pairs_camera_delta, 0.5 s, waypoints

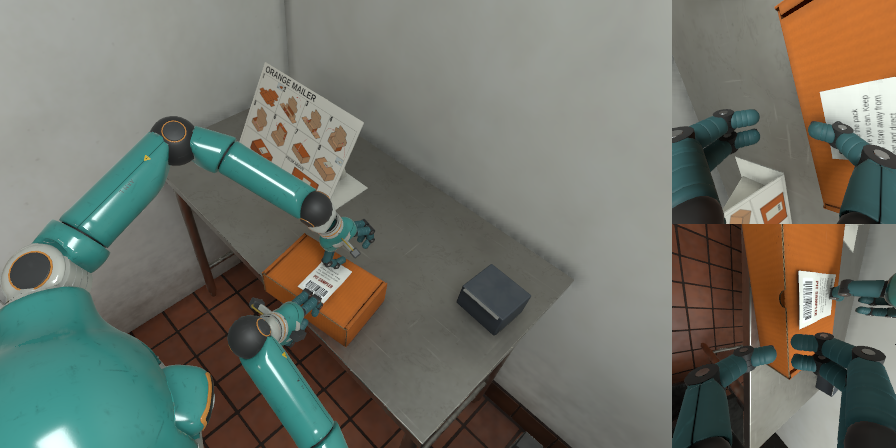R -58 199 988, 38 3 92, 44 -89 -15, 14, tips 0 -16 129, 12 15 131, -12 15 131. L 44 69 1113, 37 42 83, -76 65 1, 48, tips 0 33 131, 12 -32 131, -12 -32 131. Base. Camera 972, 2 -67 -74

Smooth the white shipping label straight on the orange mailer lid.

R: position x=+5 y=+42 z=+49 rotation rx=-1.4 ry=+0.3 rz=+1.0 thumb thumb_x=+0 thumb_y=+0 thumb_z=+0 index index_x=+0 index_y=+0 index_z=+0 middle middle_x=+0 middle_y=+0 middle_z=+0 | L: position x=+5 y=-2 z=+11 rotation rx=+0.8 ry=+0.6 rz=-0.6 grip=+1 thumb thumb_x=+0 thumb_y=+0 thumb_z=+1 index index_x=+0 index_y=+0 index_z=+0 middle middle_x=+0 middle_y=+0 middle_z=+0 | base forward=+0 left=+0 turn_left=+0.0
